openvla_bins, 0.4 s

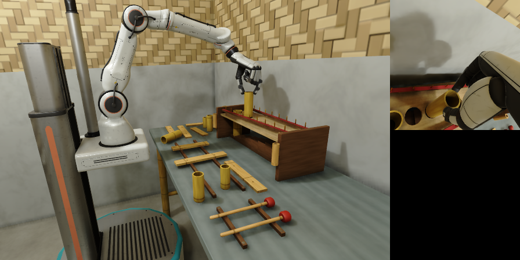R 274 -199 1127, 5 95 30, 93 7 -36, 22, tips 21 37 176, 21 96 178, 9 64 89, -15 61 79, -32 60 72. Base. Camera 434, -4 -96 -29

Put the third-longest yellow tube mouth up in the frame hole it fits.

129 148 134 128 128 128 12 128 128 128 128 128 128 128 128 128 128 128 128 128 128 128 128 128 128
